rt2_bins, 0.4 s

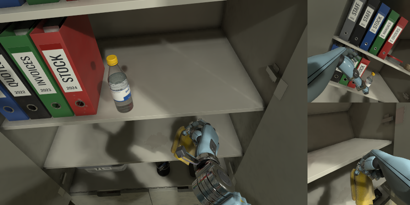R 471 -252 1274, 49 62 -62, 78 -62 -1, 0, tips 20 82 122, 21 101 126, 7 70 68, -9 65 57, -22 63 51. L 321 208 1640, 26 -89 -37, -96 -22 -16, 108, tips 16 -23 126, 25 -155 127, 7 -155 127, -11 -156 122, -28 -156 103. Camera 83 -178 1826, 70 5 -72, -2 -100 -9

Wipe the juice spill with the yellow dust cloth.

0 143 107 201 133 123 126 255 128 128 128 128 128 128 128 128 128 128 128 128 128 128 128 128 128 128 128 128 128 0 128 128 128 128 128 128 128 128 128 128 128 128 128 128 128
